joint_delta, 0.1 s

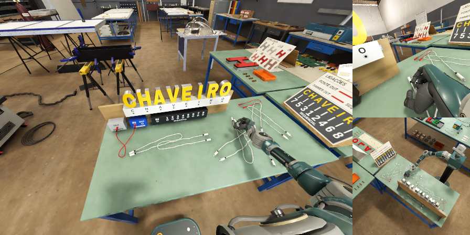R joints 2 62 -19 73 -19 -6 144, 577 -528 56, 71 35 -61, 55 -82 16, 10, tips 18 29 107, 18 65 108, 7 43 74, -10 41 66, -21 39 60. Torso joints 765. Base. Head -11 46. Camera 131 -22 667, 68 -14 -72, -20 -98 0

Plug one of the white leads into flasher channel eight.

R595495398483621386464499t500500500i500500500m500500500r500500500l500500500 T501 B500500500 E500500
